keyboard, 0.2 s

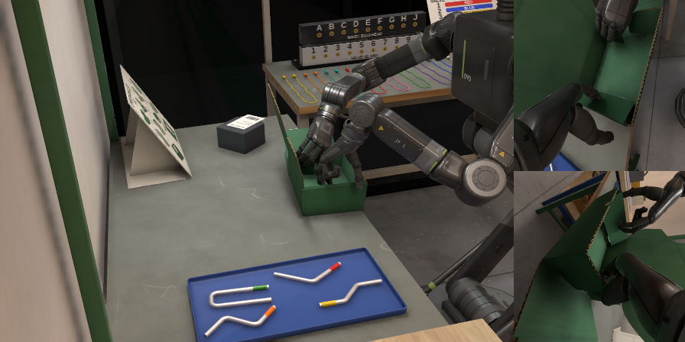R 103 757 1576, -58 82 -3, 3 -1 -100, 0, tips 15 38 123, 21 51 126, 5 49 123, -12 48 120, -27 53 109. L 179 713 1353, 14 98 -17, 81 -21 -55, 76, tips 15 -3 124, 23 -90 125, 7 -99 125, -10 -40 66, -22 -39 60. Base. Camera 1646, -3 44 90, 100 6 0

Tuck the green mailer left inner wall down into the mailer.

L> a2 f3 s5 i2 e7 j1 x23 thumb 0 -10 0 index 0 8 0 middle 0 4 0
